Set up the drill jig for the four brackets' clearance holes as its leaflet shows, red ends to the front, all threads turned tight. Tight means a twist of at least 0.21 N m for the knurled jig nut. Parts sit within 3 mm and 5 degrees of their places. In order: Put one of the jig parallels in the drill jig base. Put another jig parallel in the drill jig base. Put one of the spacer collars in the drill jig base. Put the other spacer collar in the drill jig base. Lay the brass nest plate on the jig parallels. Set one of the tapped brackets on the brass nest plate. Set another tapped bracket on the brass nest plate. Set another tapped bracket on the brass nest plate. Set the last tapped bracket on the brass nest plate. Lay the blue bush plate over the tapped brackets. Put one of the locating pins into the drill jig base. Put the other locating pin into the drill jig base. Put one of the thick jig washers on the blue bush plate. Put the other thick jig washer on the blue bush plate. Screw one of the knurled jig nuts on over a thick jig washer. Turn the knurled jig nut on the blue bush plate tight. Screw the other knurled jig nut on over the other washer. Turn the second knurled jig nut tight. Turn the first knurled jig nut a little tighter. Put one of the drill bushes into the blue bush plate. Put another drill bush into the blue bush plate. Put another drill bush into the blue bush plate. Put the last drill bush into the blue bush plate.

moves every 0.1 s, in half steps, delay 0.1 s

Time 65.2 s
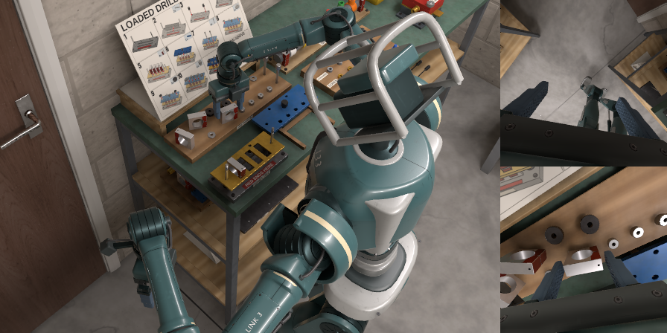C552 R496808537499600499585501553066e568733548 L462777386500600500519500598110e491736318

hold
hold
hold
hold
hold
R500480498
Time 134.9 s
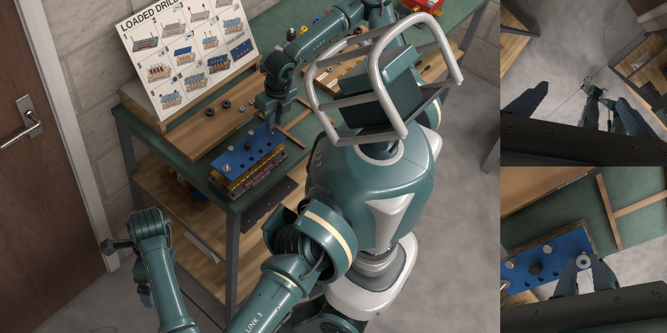C552 R528790510500600498580501560022e587713551 L462777386500600500519500598110e491736318

hold
R500502500
R500508500
R500510500
R500510502
R500510502
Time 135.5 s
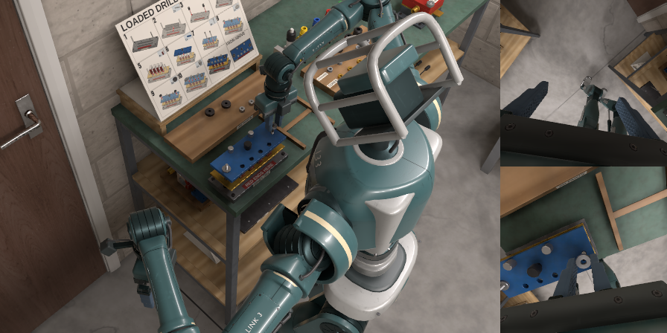C552 R528792509500600498580501560022e587714551 L462777385500600500519500598110e491736318

R500512500
R500512498
R500514500
R500510502
R500510500
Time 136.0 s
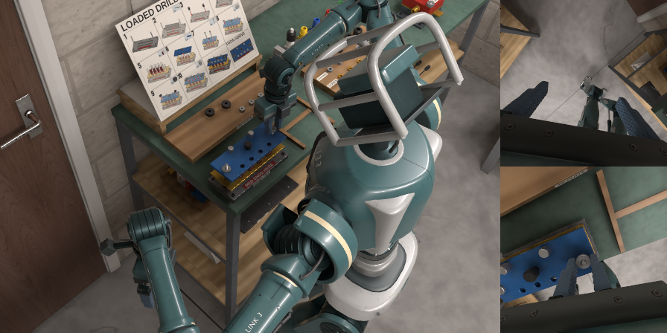C552 R528795510500600498580501560022e586715551 L462777386500600500519500598110e491736318

R500510500
R500510500
R500510500
R500510500
R500508500
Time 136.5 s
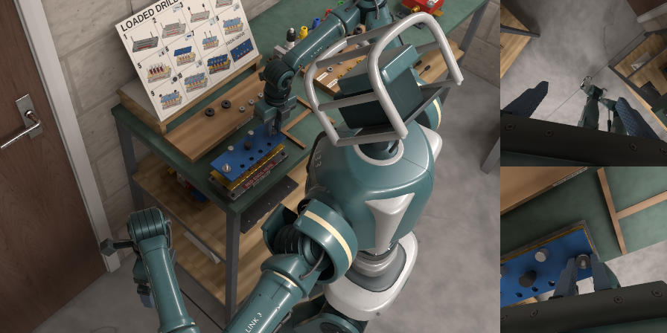C552 R528798510500600498580501560022e585717551 L462777385500600500519500598110e491736318

hold
hold
R500500500
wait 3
R500500500500500500510
R500500500500500500509
hold
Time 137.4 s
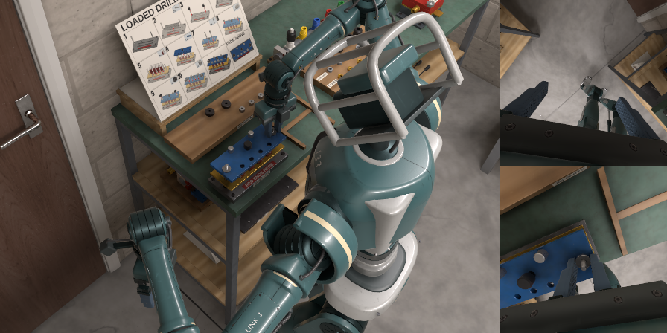C552 R528798510500600498580501560025e585717551 L462777385500600500519500598110e491736318

hold
R500498500
R498482500
R494464503
R476450520500498500500
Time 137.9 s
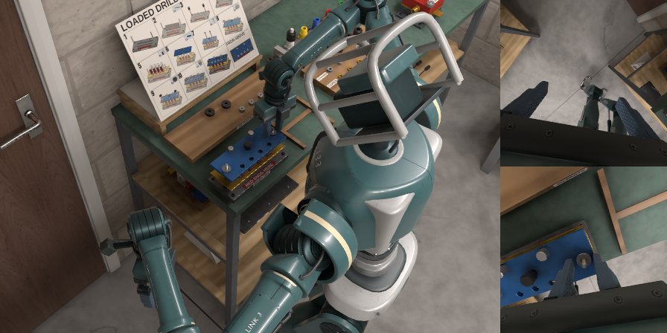C552 R528796510500600498580501560031e586717551 L462777386500600500519500598110e491736318

R454448536500496500511
R435464548500496500500
R424486555500494500500e455496489
R420506558500494500500e449502489
R420514558502494500500
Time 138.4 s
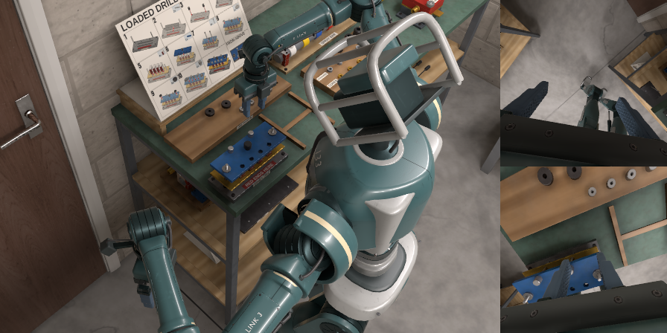C552 R512787521500600498578501563042e581713550 L462777386500600500519500598110e491736318

R422520558502494500500
R422524556502494500500
R422532556502494500500
R426540553502494502500
R441550544502496502500
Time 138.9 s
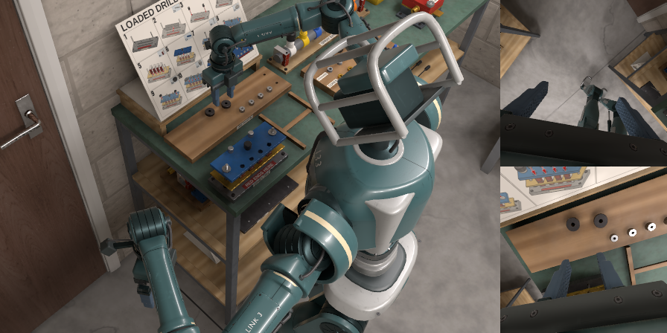C552 R490794536501600499574500567042e564719545 L462777385500600500519500598110e491736318

R456556534502496500500
R474550519502496500500
R489536507
R498518502
hold
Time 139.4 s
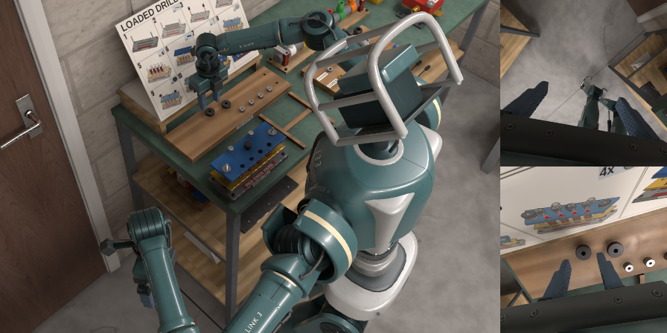C552 R482806542501600500572499569042e554729540 L462777385500600500519500598110e491736318

R500502500
hold
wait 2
R500512500
R500526498498498502500
R500536498
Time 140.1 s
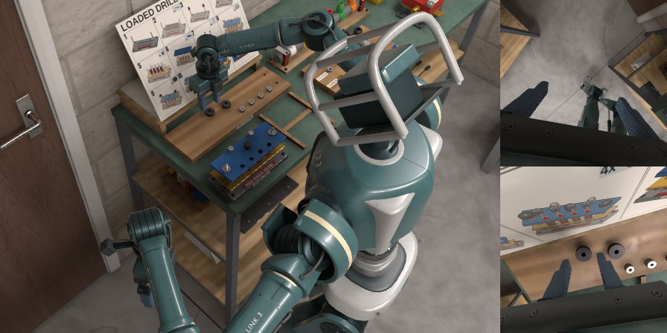C552 R482807542501600500572499569042e553730540 L462777385500600500519500598110e491736318

R500538500
R500530500
R500518500
hold
hold
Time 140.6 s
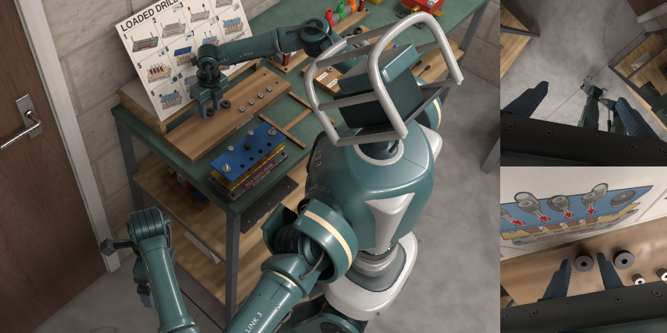C552 R482815542500600499571501570042e553735539 L462777385500600500519500598110e491736318

R500500500500500500478
hold
hold
hold
hold
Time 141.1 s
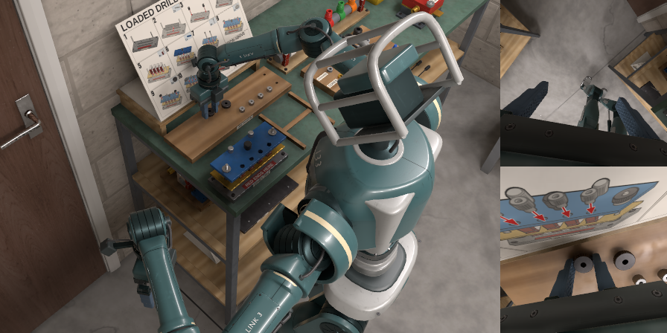C552 R482815542500600499571501570029e553735539 L462777385500600500519500598110e491736318

hold
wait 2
R500478500
R500454498e506468505 Le500502500
R503426490e513452507
R506408481500498500500e515446508
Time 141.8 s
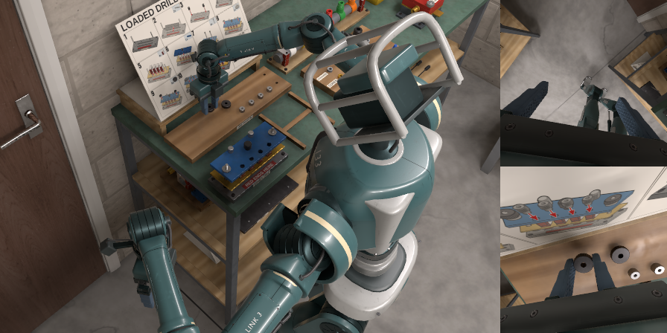C552 R482809542500600499572501570028e553732540 L462777386500600500519500598110e491736318

R508404463500488500500e517446506
R512412443498474498500e516450502
R516430423498468498500e512456499
R519450409500468500500e506464497
R520472400500468500500e501474494
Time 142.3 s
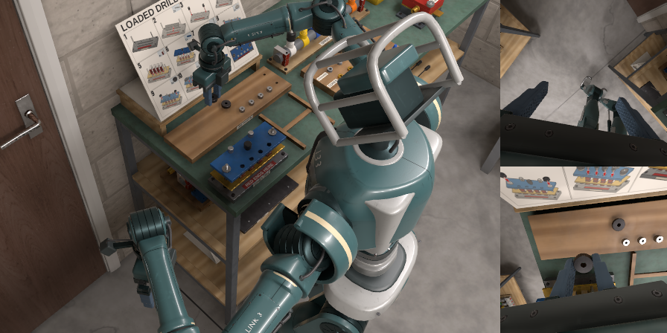C552 R485786527500600499557501582028e558718541 L462777386500600500519500598110e491736318

R521486394498468500500e491482489
R521494394498468500500
R521500392498468500500
R519502391500468500500
R519506395500468500500
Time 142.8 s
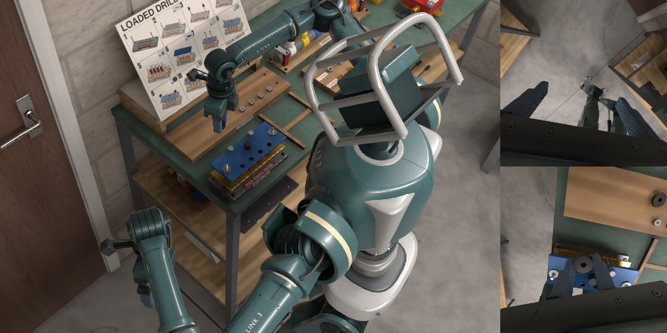C552 R492783498500600499529501596028e555713538 L462777386500600500519500598110e491736318

R518514405498472500500
R516522419498476500500
R511526447500480500500
R505524474500488500500
R503516490498494500500
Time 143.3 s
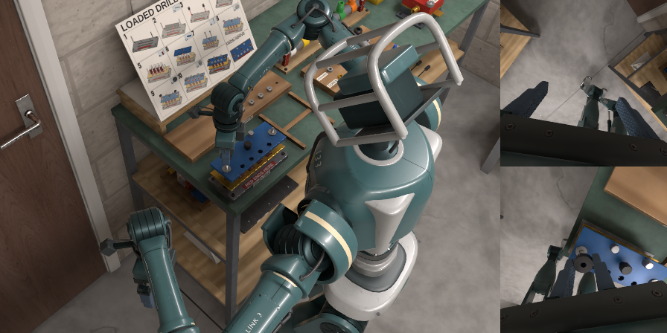C552 R496788477500600499506501600028e547713531 L462777385500600500519500598110e491736318

hold
hold
hold
R500502500
R500506502
R500508502e498496498
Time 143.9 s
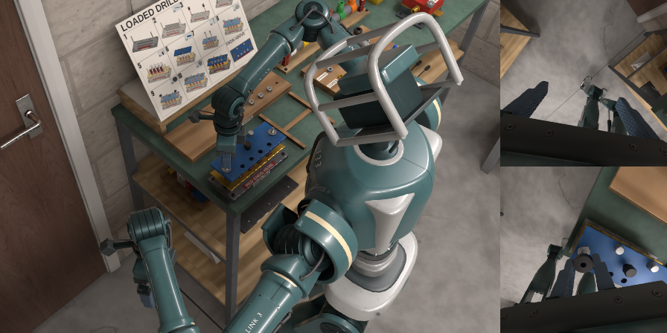C552 R497790476500600498505502600028e546715531 L462777385500600500519500598110e491736318

R500510500
R500508500
R500510500
R500510500
R500510498
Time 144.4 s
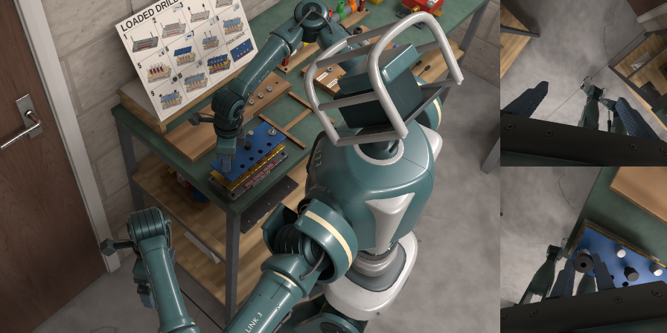C552 R497792476500600498505502600028e546715530 L462777385500600500519500598110e491736318

R500508500
R500508500
R500508500
R500510500
R500508500
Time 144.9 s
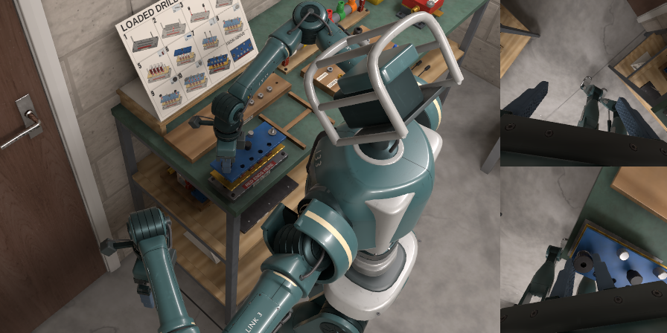C552 R497795476500600498505502600028e545717530 L462777386500600500519500598110e491736318

hold
hold
R500500500500500500506
hold
R500500500500524500500
R500500500500568500500
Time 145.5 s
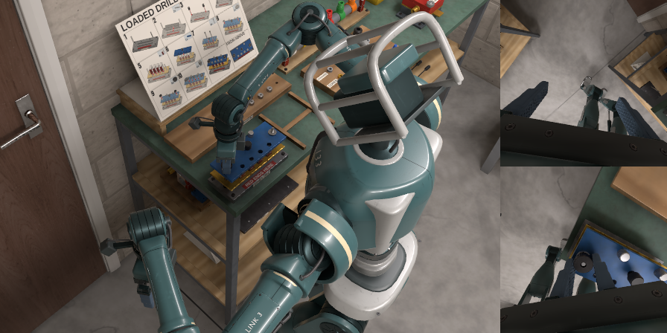C552 R497796476500600498505502600029e545717530 L462777385500600500519500598110e491736318

R500500500500598500500
R500500500500606500500e499486494
R500500500500606500500
R500500500500608498500
R500500500500608498500e499482492
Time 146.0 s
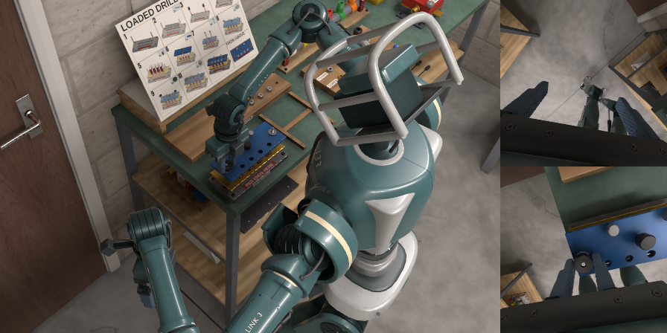C552 R497796476500600498577501563029e545715529 L462777385500600500519500598110e491736318

R502500500500608500500
R502500500500608500500
R502500500500608498500e497480490
R502500500500606498500
R502500500500608498500
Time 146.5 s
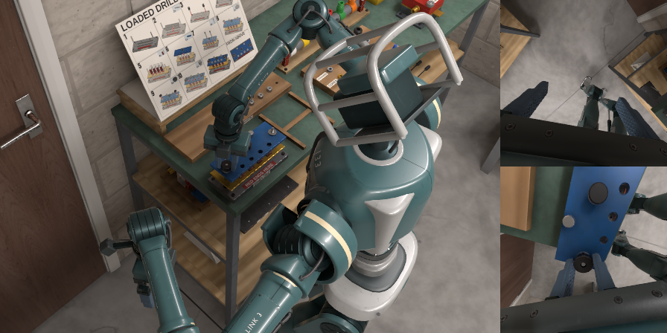C552 R496796476500600498595500467029e544710527 L462777386500600500519500598110e491736318

R502500500498608498500
R502500500498610498500e499476486
R502500498500608498500
R502500498500608498500
R502500498498608498500
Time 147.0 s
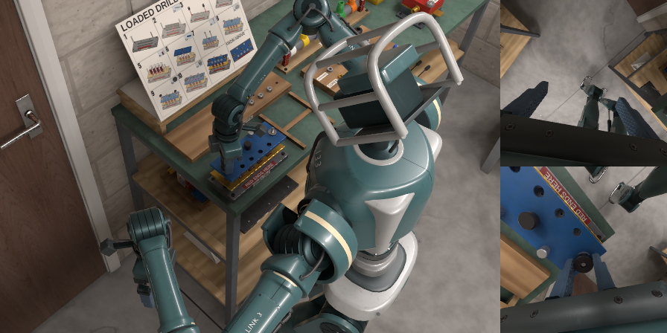C552 R496796476500600498521498402029e544704523 L462777386500600500519500598110e491736318

R502500498500608498500
R502500498500608498500
R502500498498608498500e498470476
R502500496498608500500
R502498496500608498500
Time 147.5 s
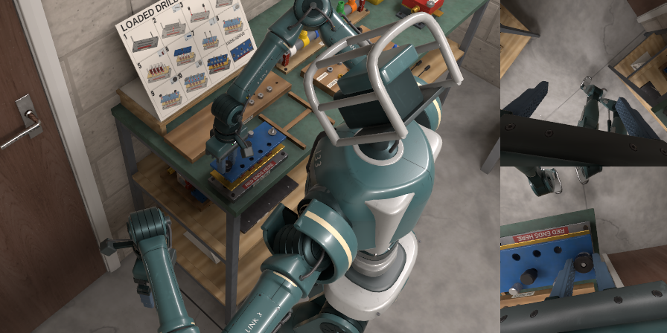C552 R496796476500600498428498431029e543698518 L462777386500600500519500598110e491736318

R500498498500608498500
R500498498500608498500
R500500498500584500510
R502500498500540500509
hold
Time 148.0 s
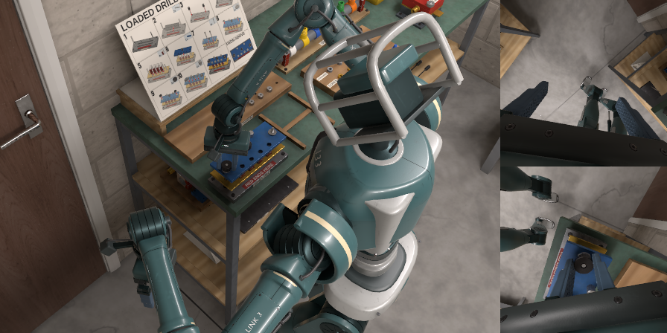C552 R497796476499600498402500519032e543691510 L462777386500600500519500598110e491736318

hold
R498500502500474500500
R498500500500430500500
R500500500500400500500
R500500502500392500500
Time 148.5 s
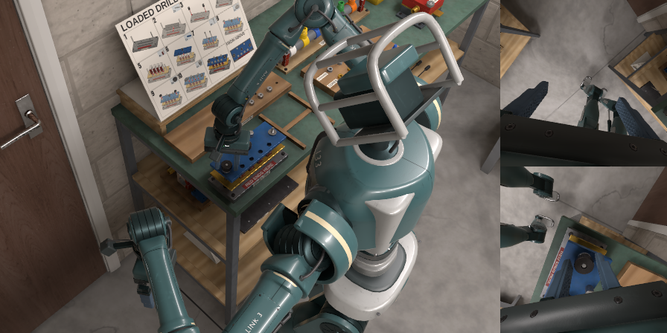C552 R497796476500600498400500499037e543692512 L462777385500600500519500598110e491736318

R500500502500392502500
R500500500500390502500
R500500500500390502500
R500500500500390502500
R502500500500390500500
